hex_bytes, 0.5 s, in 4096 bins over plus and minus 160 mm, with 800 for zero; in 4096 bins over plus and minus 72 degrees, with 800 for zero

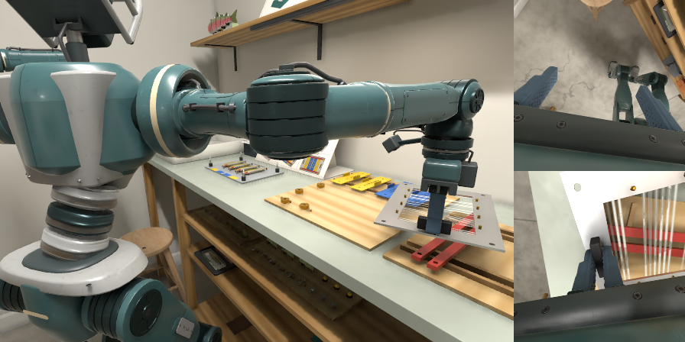R 300 234 448, 0 100 -1, 57 1 82, 12. L -617 92 1051, 0 100 0, 96 0 -29, 110. Base. Camera 327, -1 28 96, 100 3 0

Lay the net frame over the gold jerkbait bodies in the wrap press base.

E6FA088087FB80367AF21800800800800800800000800800800
